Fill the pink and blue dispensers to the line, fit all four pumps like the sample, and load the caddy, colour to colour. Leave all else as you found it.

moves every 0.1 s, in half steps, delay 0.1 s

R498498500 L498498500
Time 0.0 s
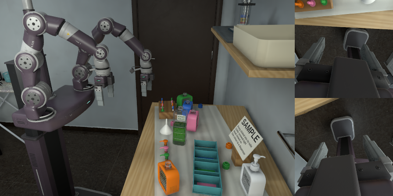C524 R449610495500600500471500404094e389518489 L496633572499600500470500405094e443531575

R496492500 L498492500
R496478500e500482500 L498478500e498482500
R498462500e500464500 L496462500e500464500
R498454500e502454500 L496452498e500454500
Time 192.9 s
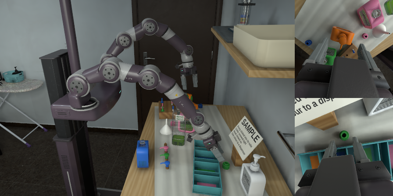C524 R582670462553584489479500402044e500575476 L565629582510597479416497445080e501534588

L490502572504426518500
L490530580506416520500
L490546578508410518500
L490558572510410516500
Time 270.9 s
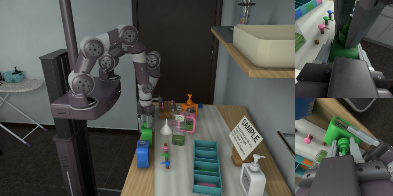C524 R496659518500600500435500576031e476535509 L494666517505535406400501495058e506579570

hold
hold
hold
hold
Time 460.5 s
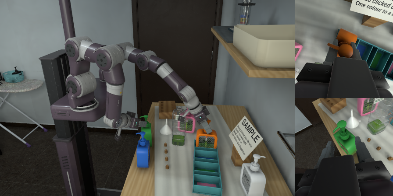C524 R488647506546550573585500447056e463550462 L573655494550586502502501400031e498571532

hold
hold
hold
hold
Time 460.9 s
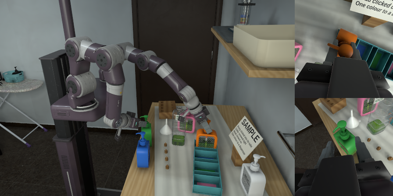C524 R488647506546550573585500447056e463550462 L573655494550586502502501400031e498571532

hold
hold
hold
hold
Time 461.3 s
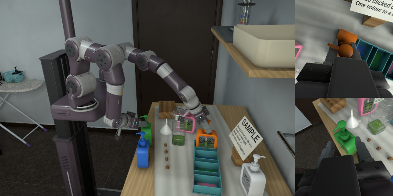C524 R488647506546550573585500447056e463550462 L573655494550586502502501400031e498571532

hold
hold
hold
hold
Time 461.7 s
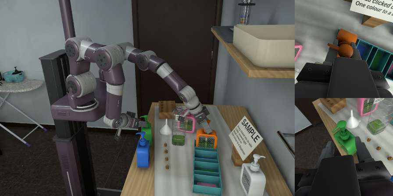C524 R488647506546550573585500447056e463550462 L573655494550586502502501400031e498571532

hold
hold
hold
hold
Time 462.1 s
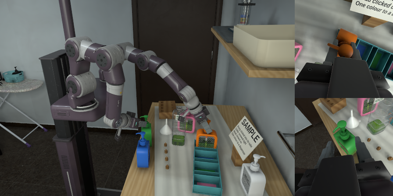C524 R488647506546550573585500447056e463550462 L573655494550586502502501400031e498571532

hold
hold
hold
hold
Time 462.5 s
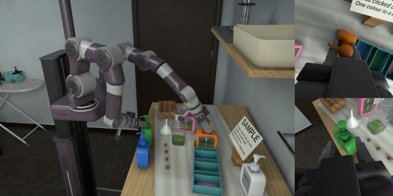C524 R488647506546550573585500447056e463550462 L573655494550586502502501400031e498571532

R513514526
R531528549
R535532557
R527528549
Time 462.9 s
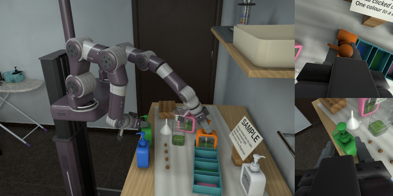C524 R491650511546550574585500447056e467553467 L573655494550586502502501400031e498571532

R519522538
R513516526
R508510516 L498500502
R504504510
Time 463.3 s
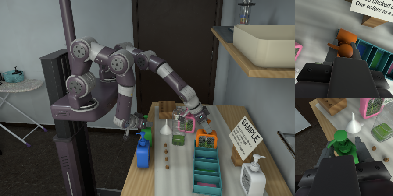C524 R496656519546550574585500447056e472558476 L573655494550586501502500400031e497570532

hold
hold
hold
R498500502500500500460
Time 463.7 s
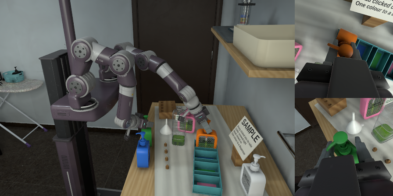C524 R497656520546550573585500447056e473559477 L573655494550586501502500400031e497571532

R498500502500500500460
R498498502500500500460
R498498502500500500490
R500498502500500500490
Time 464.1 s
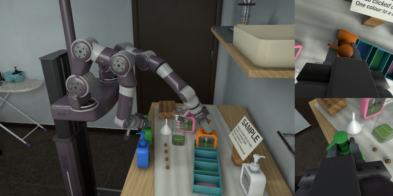C524 R497656520546550573585500447031e473559477 L573655494550586501502500400031e497571532

R500498502500500500490
hold
hold
hold
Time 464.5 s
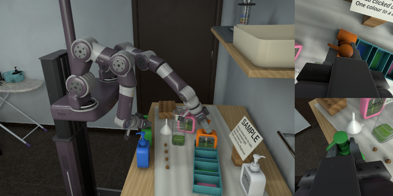C524 R497656520546550573585500447031e473559477 L573655494550586501502500400031e497571532

hold
hold
hold
R498498502
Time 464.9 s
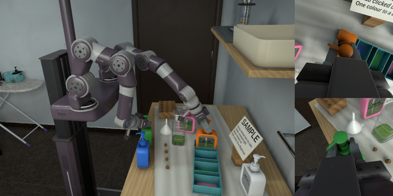C524 R497656520546550573585500447031e473559477 L573655494550586501502500400031e497571532

hold
hold
hold
hold
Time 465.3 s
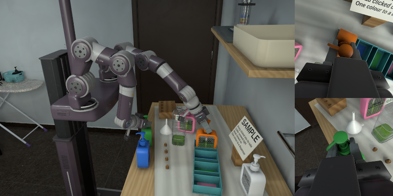C524 R497656520546550573585500447031e473559477 L573655494550586501502500400031e497571532

hold
hold
hold
hold
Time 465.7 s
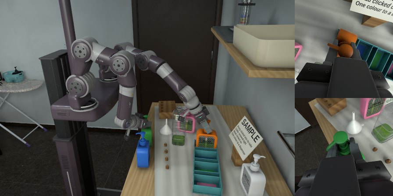C524 R497656520546550573585500447031e473559477 L573655494550586501502500400031e497571532

hold
hold
hold
hold
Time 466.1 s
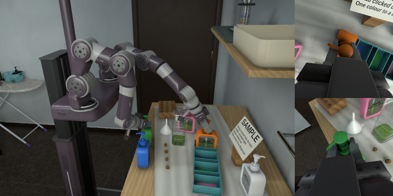C524 R497656520546550573585500447031e473559477 L573655494550586501502500400031e497571532

hold
hold
hold
hold
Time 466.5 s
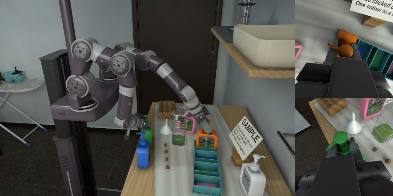C524 R497656520546550573585500447031e473559477 L573655494550586501502500400031e497571532

hold
hold
hold
hold
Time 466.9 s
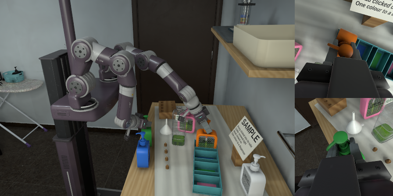C524 R497656520546550573585500447031e473559477 L573655494550586501502500400031e497570532

hold
hold
hold
hold
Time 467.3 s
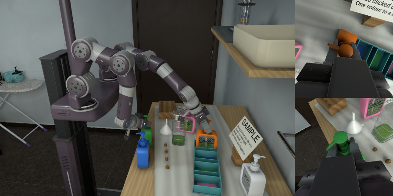C524 R497656520546550573585500447031e473559477 L573655494550586501502500400031e497571532

hold
hold
hold
hold
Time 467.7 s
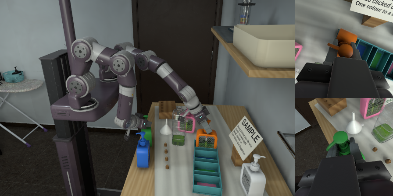C524 R497656520546550573585500447031e473559477 L573655494550586501502500400031e497571532

hold
hold
hold
hold
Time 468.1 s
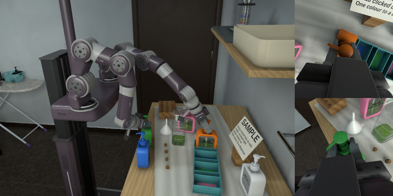C524 R497656520546550573585500447031e473559477 L573655494550586501502500400031e497571532

hold
L498500502500500500525
hold
hold
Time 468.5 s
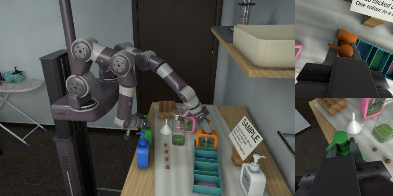C524 R497656520546550573585500447031e473559477 L573655494550586502502501400045e497571532

hold
R498484502 L492488502
R498454502 L480468502
R498424500498500498500 L468444501
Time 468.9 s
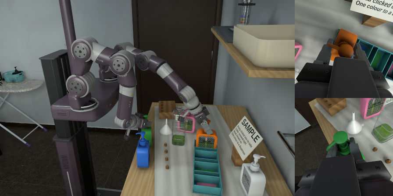C524 R497656520546550573585500447031e472558477 L573655494550586501502501400056e497570532

R500404496494504498500 L456426501
R508398484492508498500 L454424503498502504524
R521402464490514498500e444400501 L460432507498510510500e486462508
R537416443488518498500 L474442513498512512500
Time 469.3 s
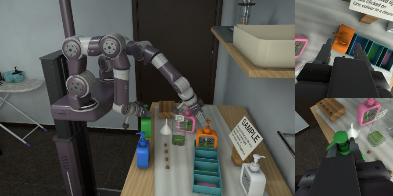C524 R497638518548553570583498444031e463538479 L565642494550587500501500400073e492556534

R548436423486520496500 L496448522498508510500
R552456409486524494500 L512450516500500502500
R552472399488530492500 L518452492502490492500
R548482393492534492500 L513460476500500484500
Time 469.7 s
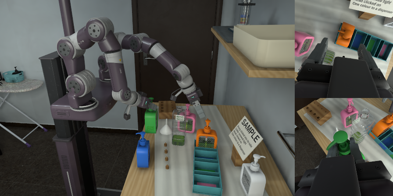C524 R506624503558558557574490434031e453524477 L563631497545589497496499400080e489549539

R541488385494540490500 L498478480496530482500
R535492385496544490500 L486492490492556480500
R533494385498548492500 L480496498488566482500
R542494389502554492500 L476498501492568478500
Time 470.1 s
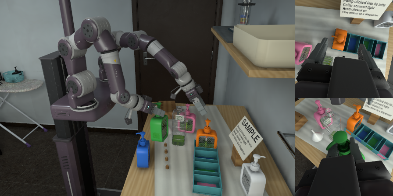C524 R514622480574556537554483417031e451525471 L564626492554583486479498402080e486545541

R558494399506558492500e502510492 L468498503505568470500e489464530
R572494418508558494500 L446502505513572466500
R577492442508556496500 L414508508517578470500
R575494464508552496500 L394510514511576476500
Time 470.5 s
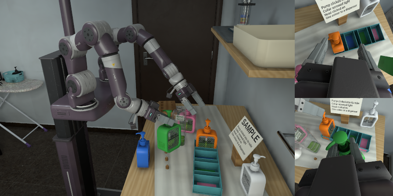C524 R526621459586551508518485403031e453528469 L557626492555573459434508425080e482539549

R570494480508548496500 L386510515496574488500
R568498486508544496500e520510518 L382510513482568500500e509476530
R566500489508542496500 L380510509472562507500e519492526
R562506491506540496500 L382508507466552511500
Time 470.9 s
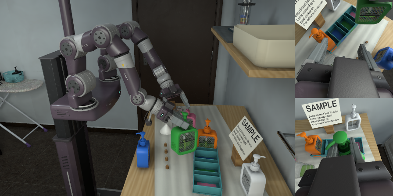C524 R541621453585550481483491402031e460532475 L534627495534566433407516468080e477535557

R560512493506540496500 L382506505464544513500
R558516497506540498500 L382508499466536513500
R558522497506540498500 L384516491470528511500
R554532497506540498500 L396528480476522509500
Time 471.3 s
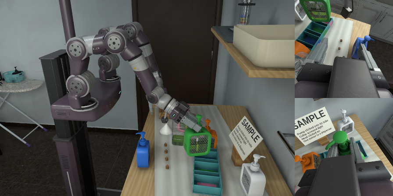C524 R555624451577549460456496410031e471538480 L509629496504549413400504497080e480538561

R546546499504538496500 L417546464482516506500
R532558501502536498500 L441568463488510504500
R514560500502526498500 L474586479494504502500
R502548500500516498500 L498592500496500500500
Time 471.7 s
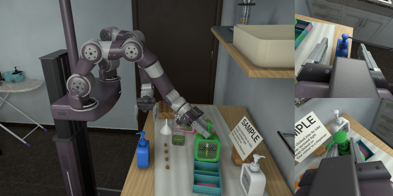C524 R565633450564550442433499426031e485549485 L491638491491537407400499509080e482550555

R498524502 L508586514498498498500
R496504502500502500500 L508576522
L503564524500496498500
L500546518
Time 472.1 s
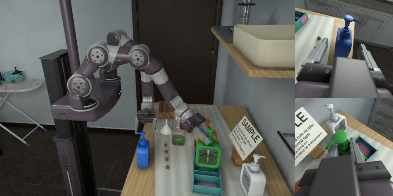C524 R565640450560550438428500430031e489555487 L492655492491534407400499510080e489567553

L498522510
L498506504502498498500
hold
hold
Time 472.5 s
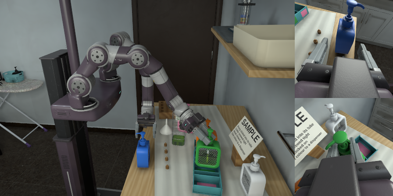C524 R565640450560550438428500430031e489555487 L492662495492534406400500508080e490573553

hold
hold
hold
R498502494510500496500
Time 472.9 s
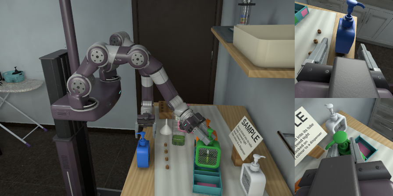C524 R565640450560550438428500430031e489555487 L492662495493535406400500508080e490573553

R496508488518500496500
R496512490 L498498500
R496514498504500498500
R496514502
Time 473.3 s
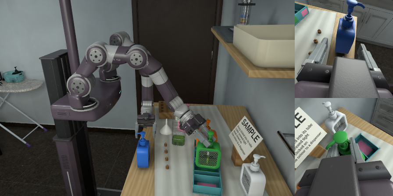C524 R565642448561554442428507431031e488555484 L492662495493535406400500508080e490573553

R498510500
R496506494
R494502492
R496502498492500502500
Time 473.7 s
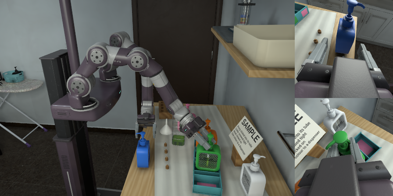C524 R565644447562554442428508431031e489557484 L492662495493535406400500508080e490573553

R500504510486500504500
R504502516486500502500
R500502516490500502500
R498500510
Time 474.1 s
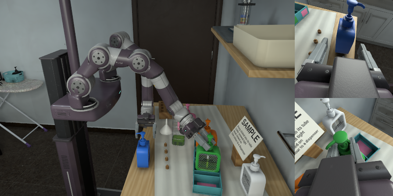C524 R565646448560551439428502431031e490560486 L492662494493535406400500508080e490573553

hold
hold
hold
hold
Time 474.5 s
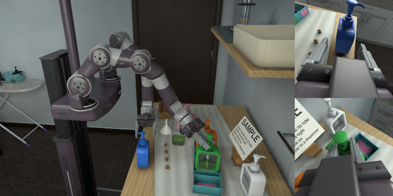C524 R565646449560550438428500430031e491560487 L492662495493535406400500508080e490573553

hold
hold
hold
hold
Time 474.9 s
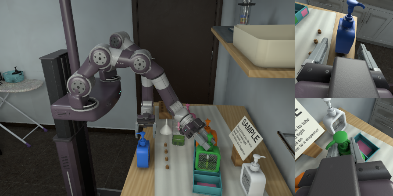C524 R565646449560550438428500430031e491560487 L492662495493535406400500508080e490573553

R498510502
R498524502
R498526502
R498522502
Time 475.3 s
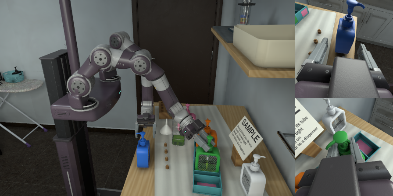C524 R566649449560550438428500430031e491563487 L492662495493535406400500508080e490573553

R496512502
R496504502
hold
R498500502
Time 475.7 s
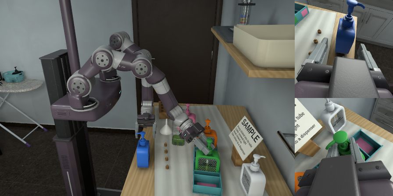C524 R565652449560550438428500430031e492566487 L492662495493535406400500508080e490573553

hold
hold
hold
hold
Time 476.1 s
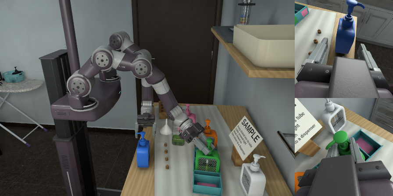C524 R565652449560550438428500430031e492566487 L492662495493535406400500508080e490573553

hold
hold
hold
hold
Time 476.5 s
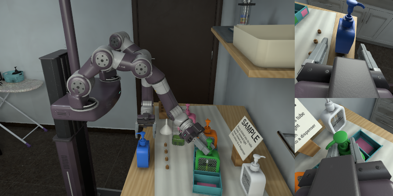C524 R565652449560550438428500430031e492566487 L492662495493535406400500508080e490573553

hold
hold
hold
hold
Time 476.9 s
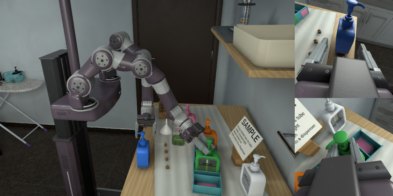C524 R565652449560550438428500430031e492566487 L492662495493535406400500508080e490573553

hold
hold
hold
hold
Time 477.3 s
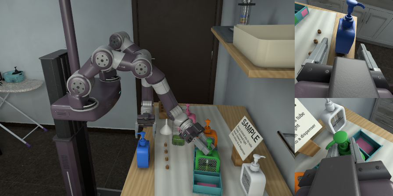C524 R565652449561550438428500430031e492566487 L492662495493535406400500508080e490573553

hold
hold
hold
hold
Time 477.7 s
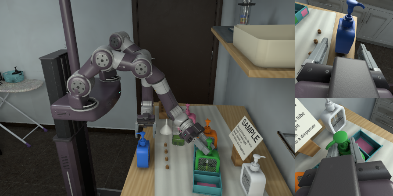C524 R565652449561550438428500430031e492566487 L492662495493535406400500508080e490573553

hold
hold
hold
hold
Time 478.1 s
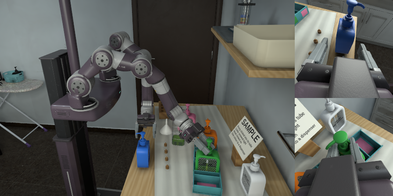C524 R565652449561550438428500430031e492566487 L492662495493535406400500508080e490573553

hold
hold
hold
hold
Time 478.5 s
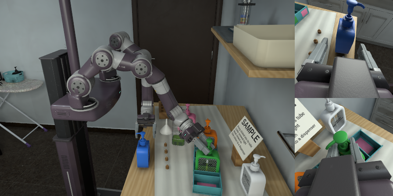C524 R565652449561550438428500430031e492566487 L492662495493535406400500508080e490573553

hold
hold
hold
hold
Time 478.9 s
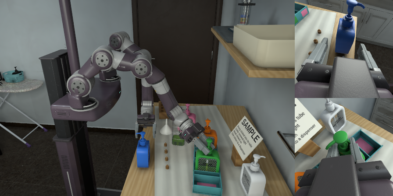C524 R565652449561550438428500430031e492566487 L492662495493535406400500508080e490573553

hold
hold
hold
hold
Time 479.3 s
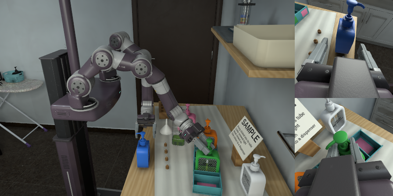C524 R565652449561550438428500430031e492566487 L492662495493535406400500508080e490573553

hold
hold
hold
hold
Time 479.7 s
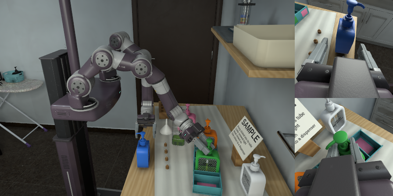C524 R565652449561550438428500430031e492566487 L492662495493535406400500508080e490573553

hold
hold
hold
hold
